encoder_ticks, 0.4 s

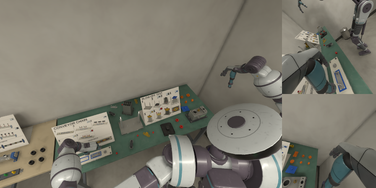R joints 109 57 -53 113 -107 101 -132, 667 -275 1340, 0 0 -100, 100 0 0, 119, tips 21 -14 152, 30 130 154, 6 130 155. L joints 109 129 -106 98 129 -73 -108, 179 756 949, 11 5 -99, -48 88 0, 44, tips 21 -14 153, 21 -102 155, 8 -54 93. Torso joints 495. Base. Camera -167 371 2012, 68 3 -73, 6 -100 1
3290,2696,1449,3335,827,3192,544,119,21,-14,152,30,130,154,6,130,155,3287,3519,848,3160,3512,1219,823,44,21,-14,153,21,-102,155,8,-54,93,495,0,0,2048

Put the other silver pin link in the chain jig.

3290,2695,1449,3335,826,3192,544,119,21,-14,152,30,130,154,6,130,155,3226,3531,970,3212,3543,1270,1075,47,22,-12,153,21,-104,155,8,-54,92,495,0,0,2048
